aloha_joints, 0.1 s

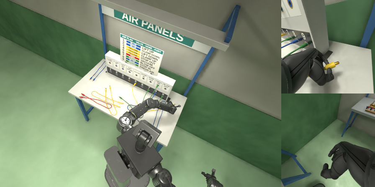R joints 74 106 -72 128 89 -61 86, 389 -375 1052, 10 61 -78, 64 -64 -42, 14, tips 14 21 90, 14 58 92, 5 37 62, -8 34 56, -18 33 50. L joints 77 18 -113 51 41 -62 154, 716 235 845, 55 -10 -83, -18 -98 0, 3, tips 14 -27 90, 15 -48 92, 5 -38 53, -8 -35 48, -18 -34 43. Torso joints 745. Base. Camera -175 -158 2212, 41 42 -81, 80 -59 10
[1.338, 0.311, -1.977, 0.888, 0.717, -1.075, 2.686, 0.04, 0.014, -0.027, 0.090, 0.015, -0.048, 0.092, 0.005, -0.038, 0.053, -0.008, -0.035, 0.048, -0.018, -0.034, 0.043, 1.285, 1.848, -1.257, 2.241, 1.553, -1.061, 1.495, 0.17, 0.014, 0.021, 0.090, 0.014, 0.058, 0.092, 0.005, 0.037, 0.062, -0.008, 0.034, 0.056, -0.018, 0.033, 0.050, 0.745, 0.000, 0.000, 0.000]

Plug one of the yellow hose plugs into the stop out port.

[1.346, 0.320, -1.972, 0.907, 0.723, -1.083, 2.687, 0.00, 0.017, -0.043, 0.081, 0.019, -0.032, 0.081, 0.005, -0.038, 0.053, -0.008, -0.035, 0.048, -0.018, -0.034, 0.043, 1.285, 1.848, -1.257, 2.241, 1.552, -1.061, 1.495, 0.17, 0.014, 0.021, 0.090, 0.014, 0.058, 0.091, 0.005, 0.037, 0.063, -0.008, 0.034, 0.056, -0.018, 0.033, 0.050, 0.745, 0.000, 0.000, 0.000]
